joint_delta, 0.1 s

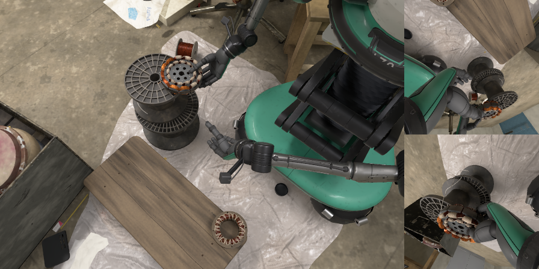R joints -41 25 4 93 60 30 162, 194 -466 359, 93 -37 0, -2 -4 -100, 15, tips 18 44 121, 20 73 124, 5 75 125, -12 76 122, -28 84 110. L joints 37 2 -64 76 43 -46 127, 338 -253 378, -14 -98 -15, -2 -15 99, 84, tips 15 2 124, 21 -96 126, 4 -97 125, -12 -97 122, -28 -98 106. Torso joints 22. Camera 630 -3 1181, -31 -30 -90, -67 74 -2

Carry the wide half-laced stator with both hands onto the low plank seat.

R506545471493465514516485t500521489i500488498m500490498r500495499l500500500 L518489460459524561515501t500500500i500500500m500500500r500499500l500499500
